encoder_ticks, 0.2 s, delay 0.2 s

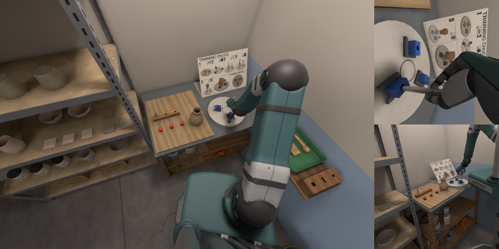R joints 1 45 115 -29 -49, 641 -29 133, 34 -46 -82, 81 58 2, 1, tips 16 35 124, 16 57 125, 7 45 62. Torso joints 732. Camera 8 185 869, 52 9 -85, 17 -99 0
2064,2558,3353,1714,1495,1,16,35,124,16,57,125,7,45,62,732

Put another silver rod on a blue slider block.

2064,2599,3340,1683,1494,0,16,42,122,17,50,123,7,45,62,732
